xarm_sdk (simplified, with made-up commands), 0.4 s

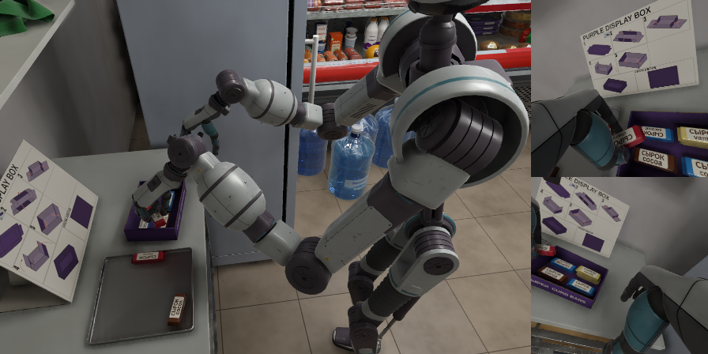R 670 -175 140, -2 10 -99, 100 8 -1, 56, tips 22 6 153, 21 110 155, 9 54 93. L 728 113 106, 9 -12 -99, -72 -70 3, 12, tips 22 -35 154, 24 -81 155, 9 -54 84. Base. Camera 276 881 948, 12 -75 -65, -99 -15 -1
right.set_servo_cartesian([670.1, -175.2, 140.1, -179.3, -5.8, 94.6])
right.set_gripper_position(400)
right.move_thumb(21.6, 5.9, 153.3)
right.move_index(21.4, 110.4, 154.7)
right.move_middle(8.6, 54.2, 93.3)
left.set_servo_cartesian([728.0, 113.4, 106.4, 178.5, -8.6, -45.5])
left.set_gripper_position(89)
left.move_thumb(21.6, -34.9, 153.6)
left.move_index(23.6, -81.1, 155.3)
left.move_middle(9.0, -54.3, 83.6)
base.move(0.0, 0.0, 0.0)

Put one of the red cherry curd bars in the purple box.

right.set_servo_cartesian([670.4, -174.7, 139.6, -179.3, -5.9, 94.7])
right.set_gripper_position(398)
right.move_thumb(21.6, 5.9, 153.4)
right.move_index(21.4, 111.1, 154.9)
right.move_middle(8.1, 54.3, 93.2)
left.set_servo_cartesian([748.6, 6.1, 100.5, 177.4, -9.6, -69.4])
left.set_gripper_position(0)
left.move_thumb(21.8, -40.5, 152.4)
left.move_index(23.9, -75.5, 153.8)
left.move_middle(9.0, -54.3, 83.4)
